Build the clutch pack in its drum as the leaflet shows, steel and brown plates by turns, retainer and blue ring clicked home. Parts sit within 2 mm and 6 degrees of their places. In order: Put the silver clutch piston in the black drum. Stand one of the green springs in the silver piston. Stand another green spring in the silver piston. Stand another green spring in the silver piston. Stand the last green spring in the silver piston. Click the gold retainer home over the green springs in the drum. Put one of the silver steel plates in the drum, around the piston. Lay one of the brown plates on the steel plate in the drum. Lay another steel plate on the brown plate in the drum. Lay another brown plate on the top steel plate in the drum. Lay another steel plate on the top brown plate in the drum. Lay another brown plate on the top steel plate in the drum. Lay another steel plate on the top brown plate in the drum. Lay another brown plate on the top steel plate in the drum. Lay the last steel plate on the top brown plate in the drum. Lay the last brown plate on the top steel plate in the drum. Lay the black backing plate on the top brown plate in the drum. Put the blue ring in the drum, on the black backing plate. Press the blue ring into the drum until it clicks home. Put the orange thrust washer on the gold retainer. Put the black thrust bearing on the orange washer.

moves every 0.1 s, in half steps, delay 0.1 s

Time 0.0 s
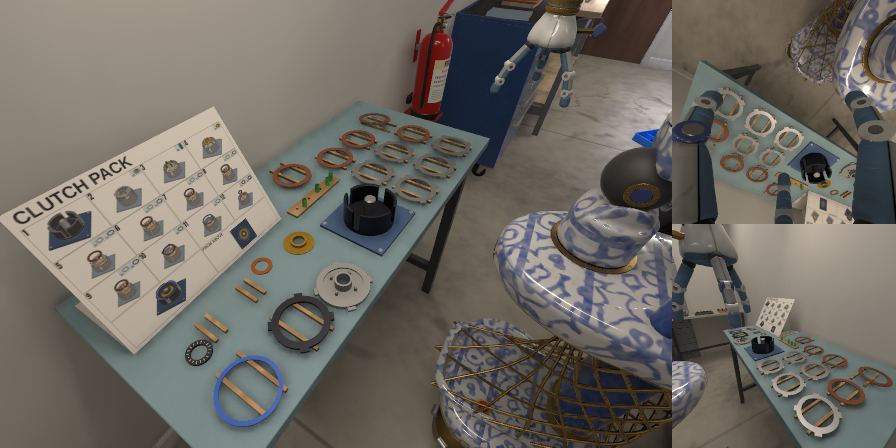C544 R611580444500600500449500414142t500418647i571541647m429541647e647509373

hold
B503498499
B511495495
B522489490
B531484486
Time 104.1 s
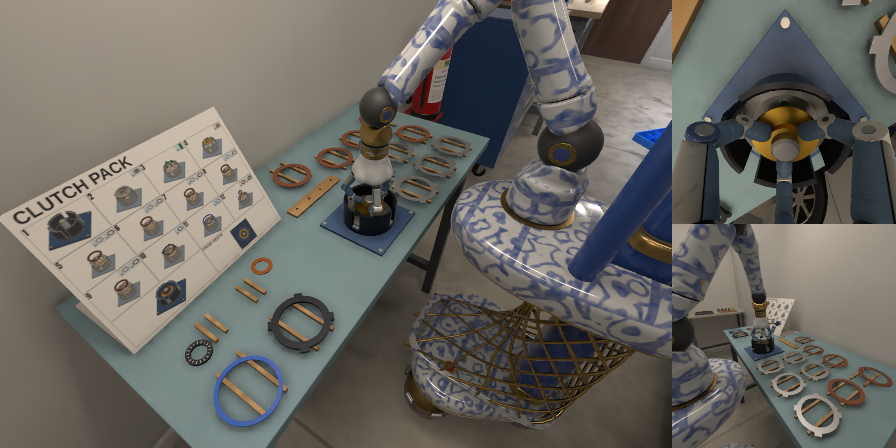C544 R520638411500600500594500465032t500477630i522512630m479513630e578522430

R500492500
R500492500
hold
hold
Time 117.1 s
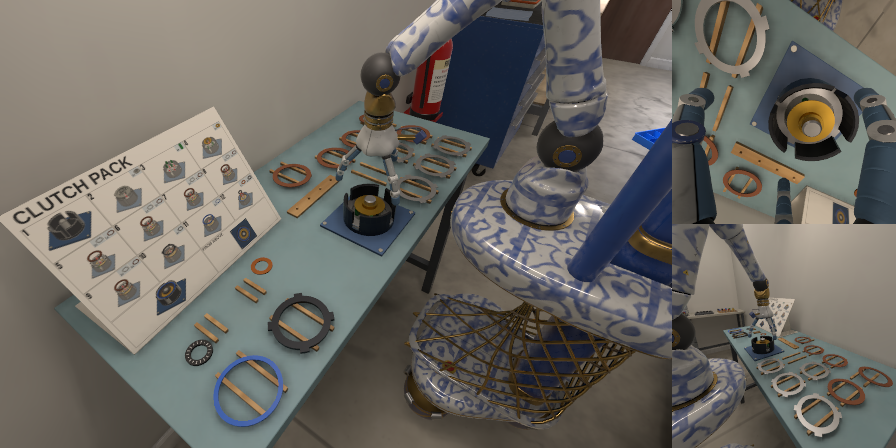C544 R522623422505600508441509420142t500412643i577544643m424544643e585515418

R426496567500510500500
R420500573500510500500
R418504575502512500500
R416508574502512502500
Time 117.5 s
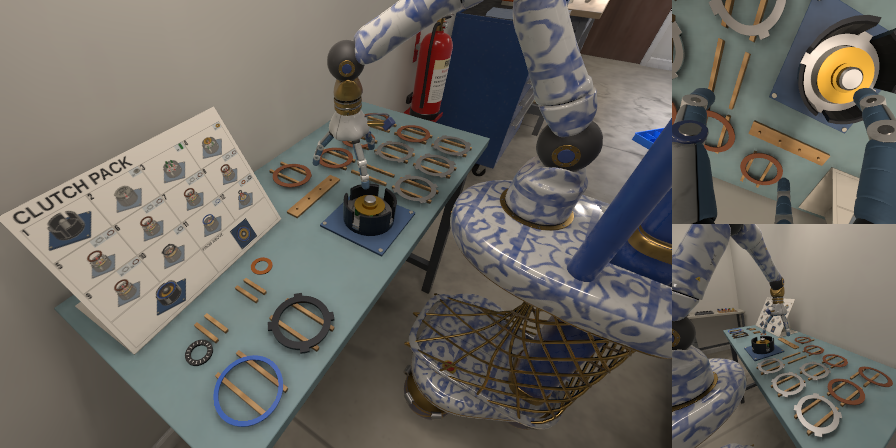C544 R505622437507599507435510425142t500412644i577544643m424544643e572524427

R418512571502512502500
R418516573502512502500
R418522573502512502500
R424532569502512502500
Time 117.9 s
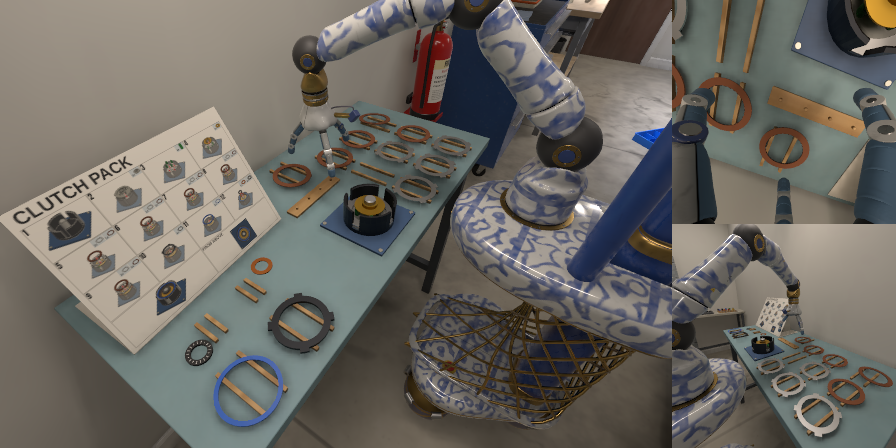C544 R487625452508599506428510431142t500412644i577544643m424544643e558539434

R429540562502512502500
R448544545502508502500
R470544525502506502500
R487528511
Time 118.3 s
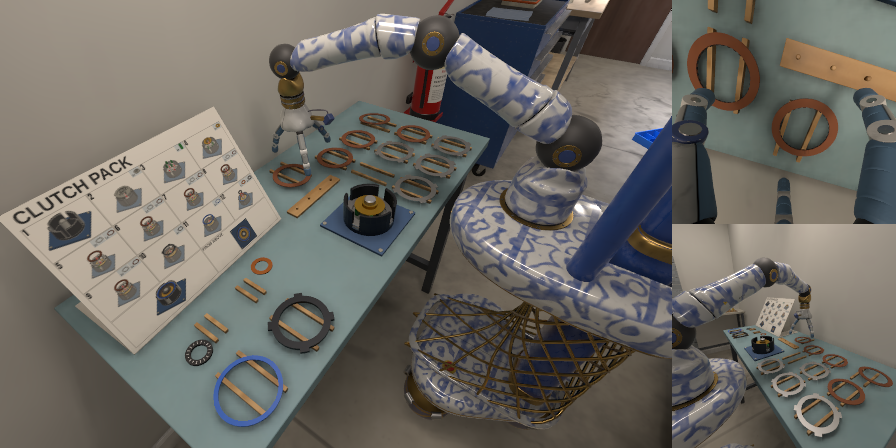C544 R476634462509599506424511436142t500412644i577544643m424544643e547557437

hold
R500500500
hold
hold
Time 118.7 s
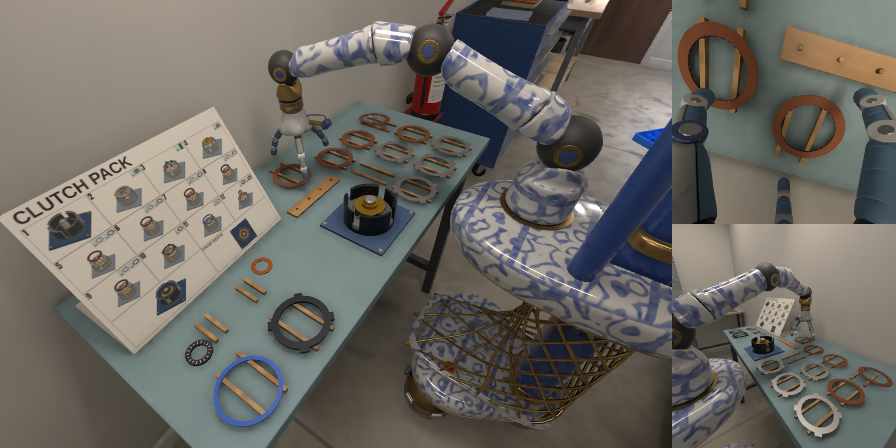C544 R476635462508599507424511436142t500412644i577544643m424544643e547558437

hold
R498510500
R498522498
R498534498500500502500
R498538498
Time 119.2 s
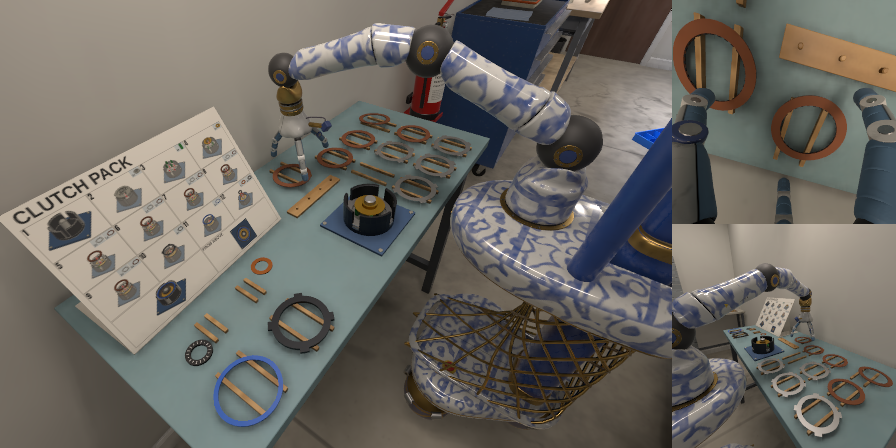C544 R475638462508599507424511436142t500412644i577544643m424544643e547559437

R498530500
R500522500
hold
hold
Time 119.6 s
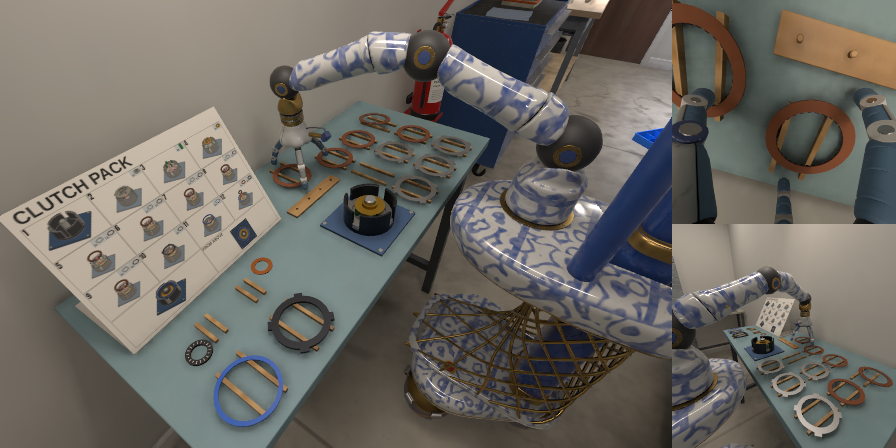C544 R475644462508599507424510436142t500412644i577544643m424544643e546561438

hold
R500500500
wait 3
Ri492496503m508495503
Ri485492506m515492506
Ri485492506m515492506
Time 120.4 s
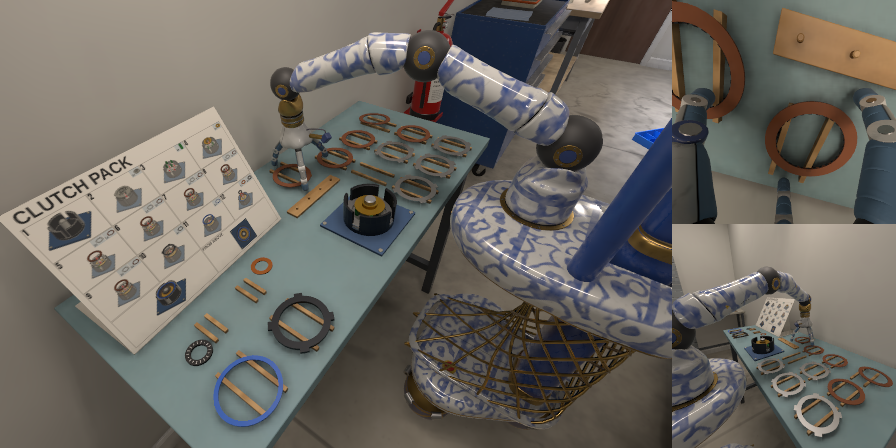C544 R475644462507599507423510436142t500412644i573542644m427541644e546561438

Ri485491505m515492505
Ri485491504m515491504
Ri485491503m515491503
Ri484493502m516493502
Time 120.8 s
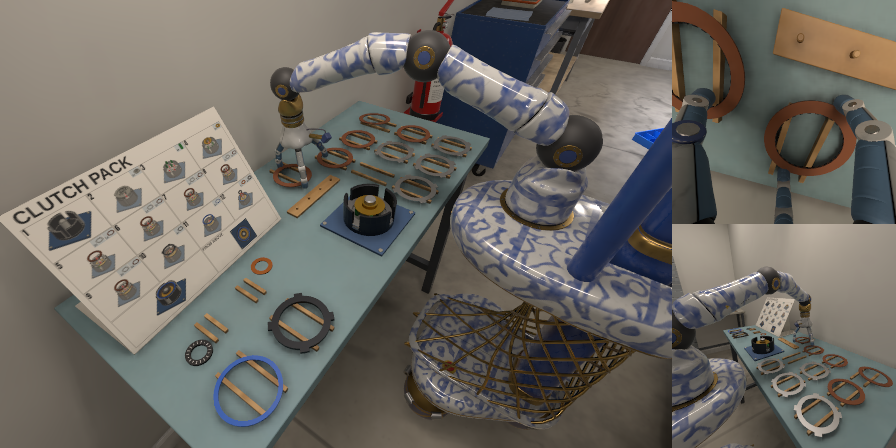C544 R475644462507599507423510436135t500412644i561533650m440532650e546561438

Ri484496502m516496502
Ri485498502m515498502
Rm515499502
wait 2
R504476498
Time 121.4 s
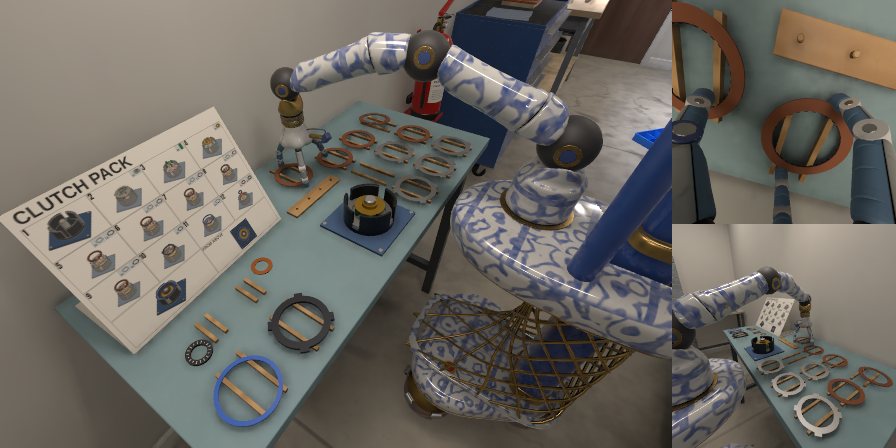C544 R475644462507599507423510436133t500412644i560530650m440530650e546561438

R509450491500498500500
R528436473500496500500
R546436456498492500500
R561442442498490500500
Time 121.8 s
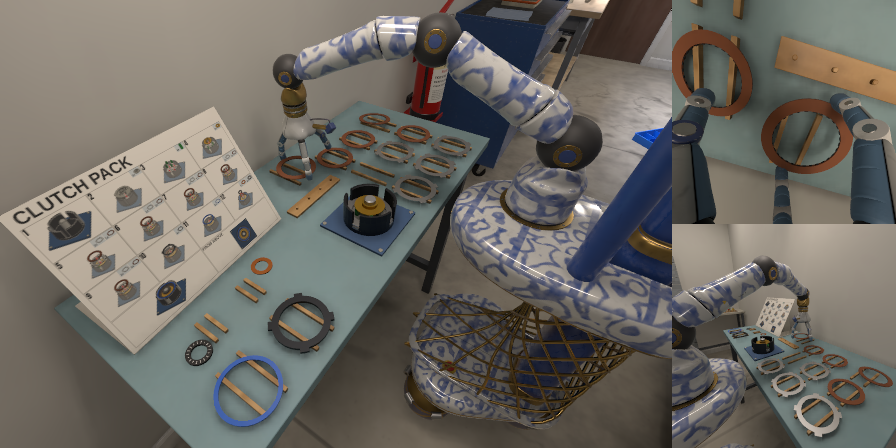C544 R481633457507600507425510434133t500412644i560530650m440531650e552548436

R569452436500490500500
R574460431500490498500
R576468429498488498500
R576474431498488498500
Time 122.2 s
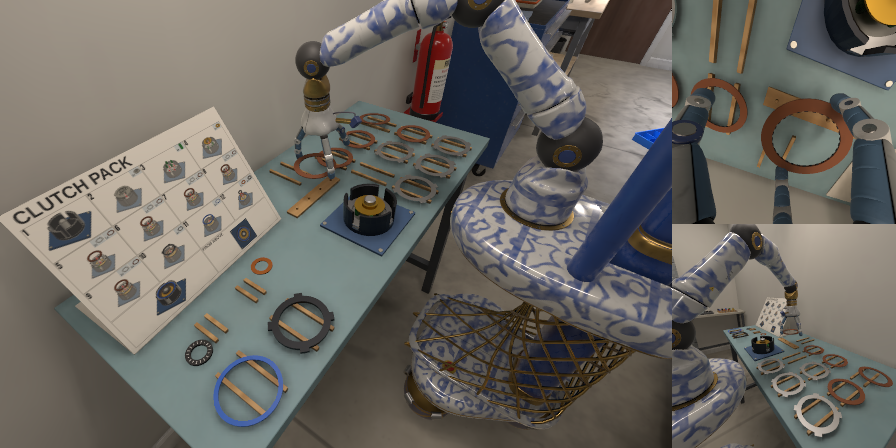C544 R496625443505600508431509428133t500412644i560530650m440531650e566530429

R578480429498490498500
R578486427498490498500
R578492427498488498500
R576500429498488498500
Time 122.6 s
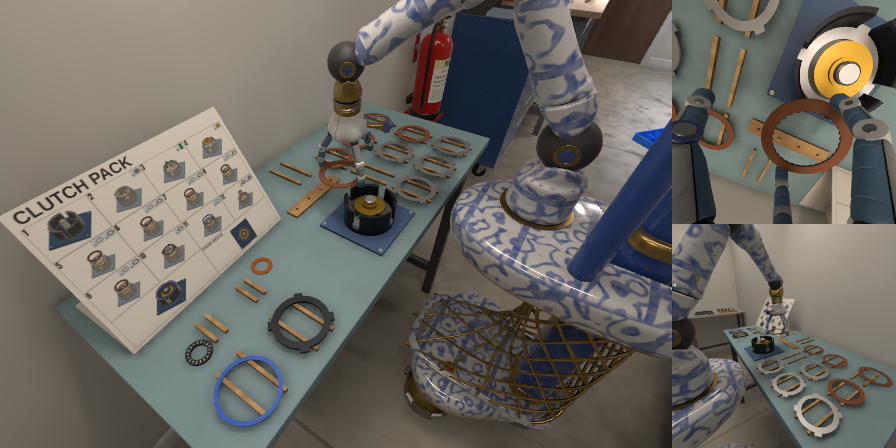C544 R512622428505600508437509423133t500412644i560530650m440531650e579518421

R570510434498490498500
R552522449498492498500
R531528469
R515520487500498498500
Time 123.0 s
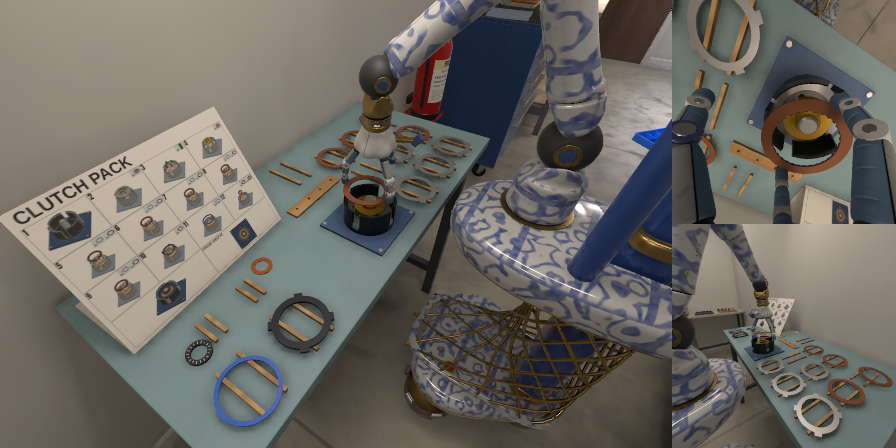C544 R524626417504600508442509419133t500412644i560530650m440531650e586515416

R506508495
hold
hold
hold
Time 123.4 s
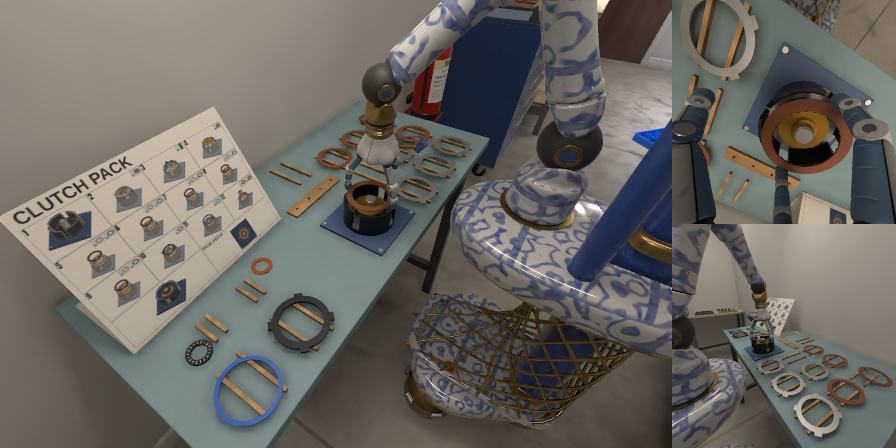C544 R524627417505600508442509419133t500412644i560530650m440531650e585515416

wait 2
R502500500498498500500
R502504502498498502500
R502508502
R500512500
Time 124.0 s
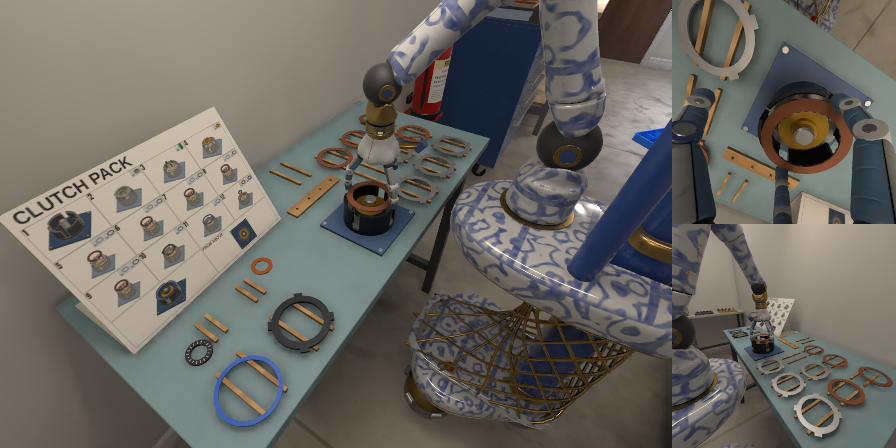C544 R525628417504600507442508419133t500412644i560530650m440531650e585515417

R500520500
R500528500
R502532500
R500530500
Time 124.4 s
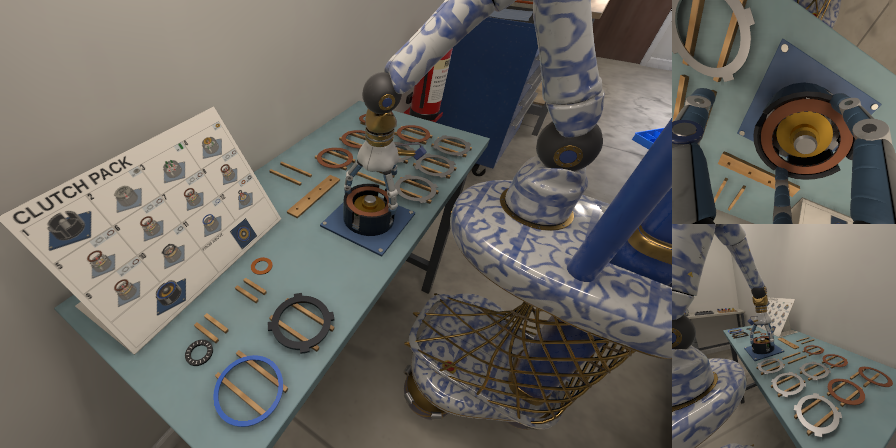C544 R525633417504600507443508419133t500412644i560530650m440531650e582517418

R500524500
R500516500
hold
hold
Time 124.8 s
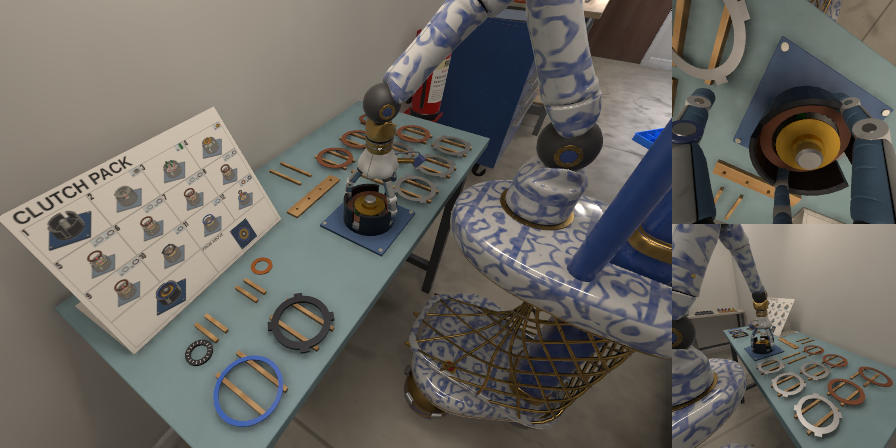C544 R525637417504600507442508419133t500412644i561530650m440530650e580518419

hold
R498502498i492499501m507499501
Ri500500501m500500501
Rt500499500i501501500m499501500
R500498498t500498499i501501500m499502500
R500494498t500497499i501502500m499502500
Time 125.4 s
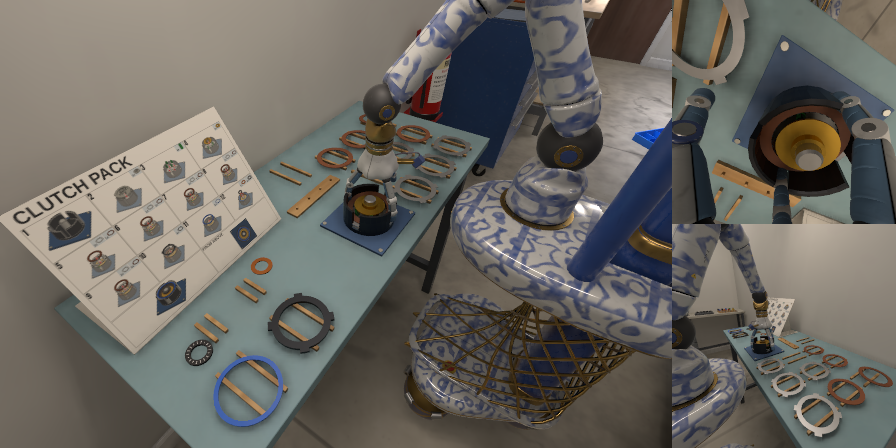C544 R525637417504600507442508419135t500411644i562529650m439530650e580518419

R500486498t500497498i502503500m498503500
R498464498t500497498i511510496m489510496
R500444498t500501500i514514493m485514493
R504436502500502500500t500503501i514513492m485514491
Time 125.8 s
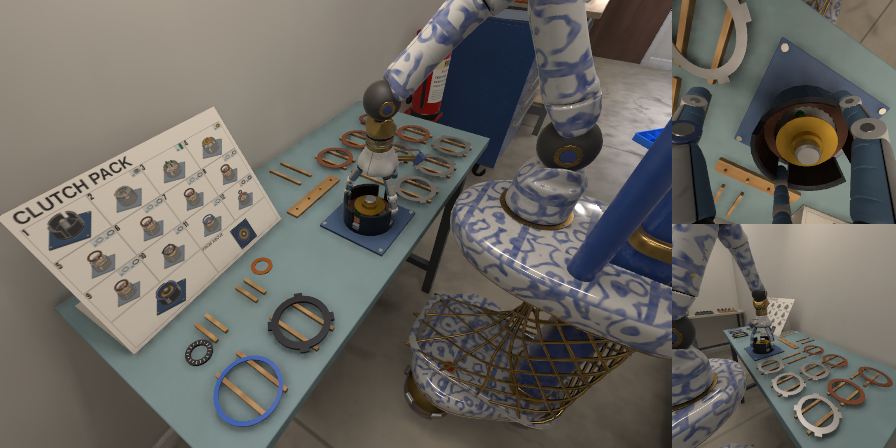C544 R525632417504600507442508419142t500408642i568534649m433535649e584515417

R511440509500506498500i507509494
R528456526500516498500t500502501i501503498m498502498
R550472542500528498500t500501501m502499501
R567486552500534498500i499499501
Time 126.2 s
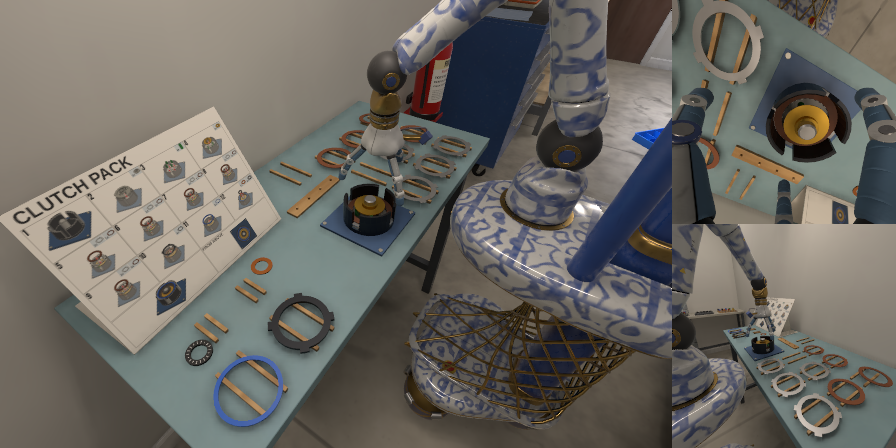C544 R529621421505600507436508424142t500411643i577545642m422545642e594512414

R575496558500538498500t500501500
R579506555500538498500t500501500
R581514551502538498500
R580524547502540498500
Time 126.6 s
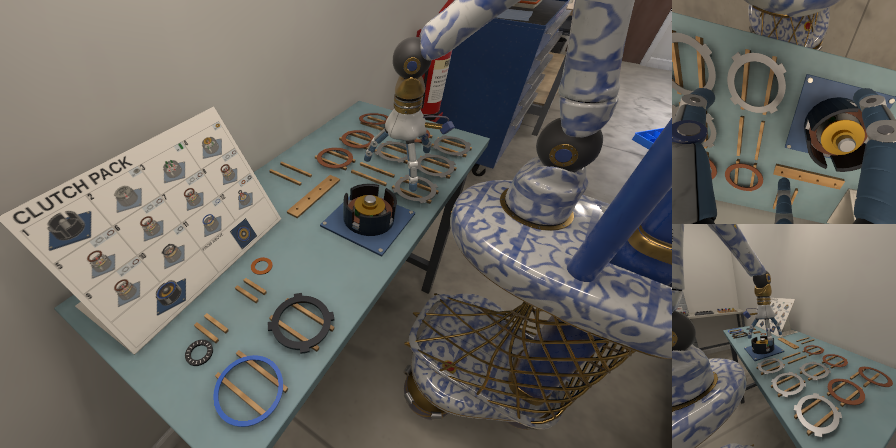C544 R545621432507600505417508444142t500412643i576544643m424544643e604509411

R578534543502540498500
R569546536500538496500
R557554527500536496500
R536552517502530498500
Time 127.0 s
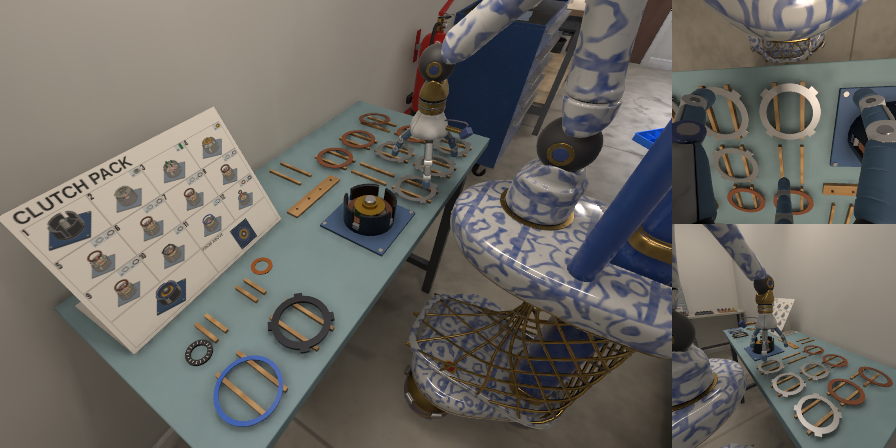C544 R561630440509600502405509470142t500412643i576544643m424544643e605509414

R519544508502522500500
R506524501502512500500
R502508500
hold
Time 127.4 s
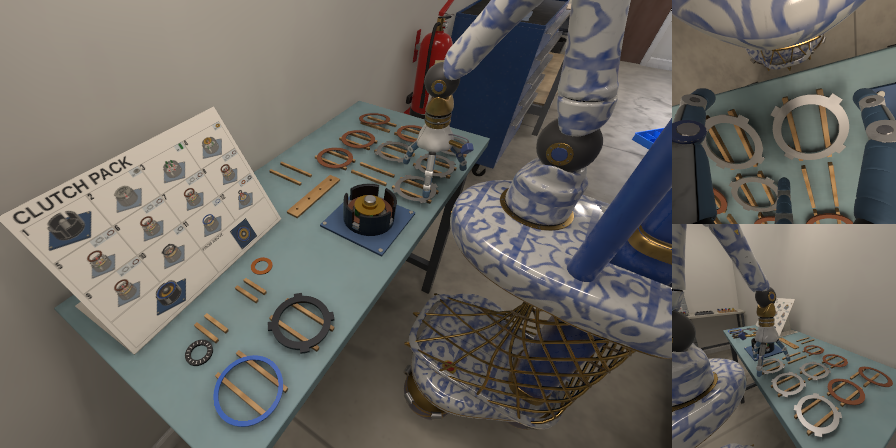C544 R564637442510599502402510484142t500412643i576544643m424544643e601510417

hold
hold
R500510500
R502520498
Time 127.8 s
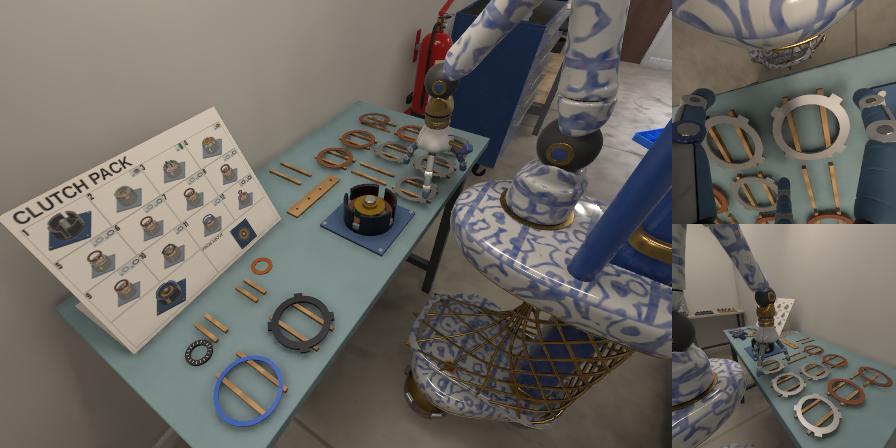C544 R565638442510599502402510484142t500412643i576544643m424544643e601510417

R502530498498500498500
R502534498
R500530500500502500500
R500520500
